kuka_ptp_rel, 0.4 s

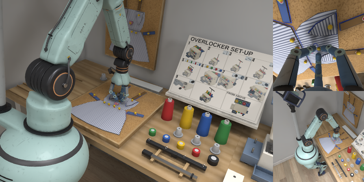R joints 3 24 123 2 24 42, 376 -21 25, -1 0 -100, 68 -73 -1, 16, tips 0 -16 147, 14 8 147, -14 8 146. Torso joints 262. Base. Camera -525 -574 668, 78 40 -49, 50 -86 9

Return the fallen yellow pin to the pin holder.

PTP_REL {A1 -0.16, A2 0.48, A3 0.11, A4 -0.23, A5 -0.85, A6 0.16}
